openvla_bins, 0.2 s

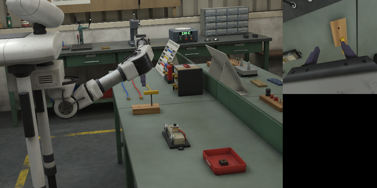R 10 -61 2058, 5 96 26, -8 -25 96, 70. Base. Camera 675, -5 -96 -27

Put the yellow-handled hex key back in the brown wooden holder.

done
